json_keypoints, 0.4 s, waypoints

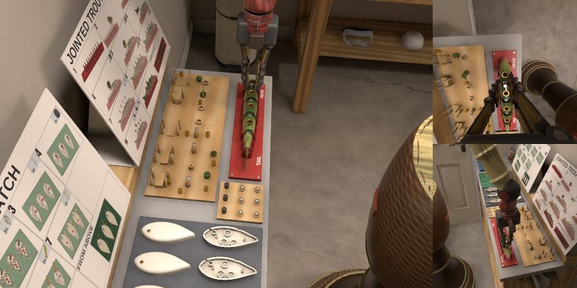R 541 -237 91, -1 2 -100, -98 -19 1, 17. Base. Camera 397 633 852, 17 -63 -76, -96 -28 2
{"arm": {"points": [542.4, -239.7, 210.8, 559.0, -234.0, 90.6, 522.6, -241.0, 91.0]}, "base": [0.0, 0.0, 0.000]}

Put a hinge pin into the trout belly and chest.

{"arm": {"points": [561.2, -210.6, 235.6, 577.9, -204.9, 115.5, 541.5, -211.9, 115.8]}}
